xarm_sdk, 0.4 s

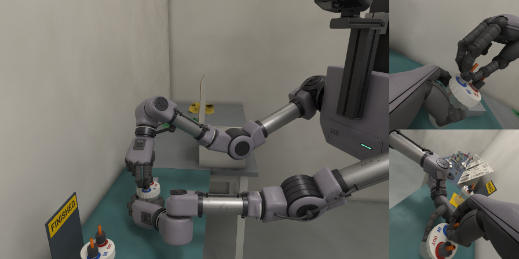R 665 -165 146, -1 0 -100, 41 91 -1, 15, tips 15 32 124, 22 62 125, 5 63 125, -12 43 56, -28 40 51. L 660 -180 73, -26 -93 -27, -96 27 -1, 56, tips 15 -13 124, 24 -84 125, 5 -85 125, -14 -84 121, -34 -77 109. Base. Camera 732 624 594, -25 -91 -33, -96 27 0
right.set_servo_cartesian([665.3, -164.5, 146.0, -179.6, -0.3, 155.9])
right.set_gripper_position(132)
right.move_thumb(15.1, 32.4, 124.3)
right.move_index(21.8, 62.0, 125.4)
right.move_middle(5.0, 62.7, 124.8)
right.move_ring(-11.8, 43.0, 55.7)
right.move_little(-27.6, 39.5, 50.7)
left.set_servo_cartesian([659.5, -179.9, 73.0, -178.8, -74.1, -106.9])
left.set_gripper_position(494)
left.move_thumb(15.2, -13.4, 124.1)
left.move_index(23.8, -83.6, 125.5)
left.move_middle(5.0, -84.9, 125.1)
left.move_ring(-14.1, -83.7, 121.4)
left.move_little(-34.4, -77.3, 109.1)
base.move(0.0, 0.0, 0.0)

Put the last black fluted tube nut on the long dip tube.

right.set_servo_cartesian([665.5, -163.2, 144.1, -179.7, -0.4, 106.9])
right.set_gripper_position(3)
right.move_thumb(16.9, 46.1, 119.8)
right.move_index(20.7, 54.5, 123.1)
right.move_middle(5.0, 55.8, 122.2)
right.move_ring(-11.6, 42.2, 56.4)
right.move_little(-27.3, 39.2, 50.9)
left.set_servo_cartesian([656.5, -179.1, 68.1, -180.7, -74.0, -105.5])
left.set_gripper_position(363)
left.move_thumb(22.2, -72.2, 97.1)
left.move_index(22.8, -49.4, 117.5)
left.move_middle(4.0, -62.9, 120.1)
left.move_ring(-16.1, -74.7, 121.4)
left.move_little(-34.0, -77.2, 109.1)
base.move(-0.1, 0.0, 0.0)
